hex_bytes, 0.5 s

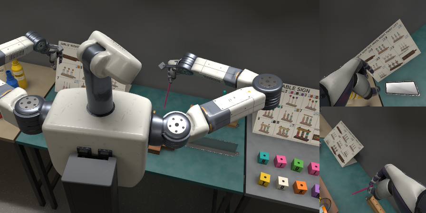R 116 908 1085, -8 99 10, -21 -11 97, 0, tips 15 36 124, 17 53 125, 6 44 65, -10 41 58, -21 41 52. L -438 967 1222, 0 100 0, -24 0 -97, 27, tips 15 -18 124, 15 -76 126, 7 -44 74, -10 -40 66, -21 -39 59. Base. Camera 1281, 5 71 70, 100 -7 0

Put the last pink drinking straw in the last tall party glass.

AC460379F7C581A802FFF800800800800800800800800800800800800800800800800800800800800800B86800800800800800800800800800800800800800800800800800800
